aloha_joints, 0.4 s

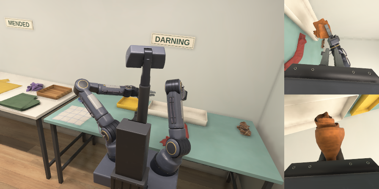R joints -50 44 -61 94 -78 -30 -80, 664 -94 249, 82 34 -46, -23 93 29, 16. L joints 64 33 92 122 -152 0 -173, 478 48 324, 63 -76 -18, 5 -19 98, 13. Torso joints 456. Base. Camera -789 -181 861, 89 22 -40, 28 -96 8
[1.116, 0.568, 1.609, 2.122, -2.652, 0.001, -3.025, 0.12, -0.878, 0.763, -1.066, 1.635, -1.354, -0.527, -1.398, 0.14, 0.456, 0.000, 0.000, 0.000]

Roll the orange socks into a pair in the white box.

[1.115, 0.570, 1.608, 2.123, -2.654, 0.002, -3.026, 0.12, -0.824, 0.888, -1.107, 1.477, -1.569, -0.546, -1.379, 0.12, 0.457, 0.000, 0.000, 0.000]
